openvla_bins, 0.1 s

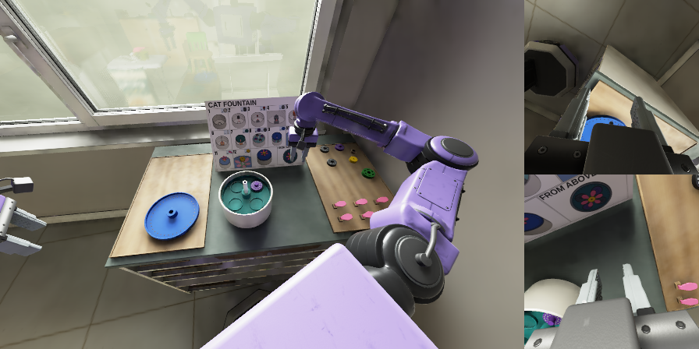R 139 -67 679, -1 64 77, 100 6 -4, 32. L -550 149 418, 0 64 77, -52 -66 55, 58. Base. Head -32 50. Camera 613, 0 -64 -77

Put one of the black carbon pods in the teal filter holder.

149 124 138 128 128 128 95 128 128 128 128 128 128 158 128 128 128 128 128
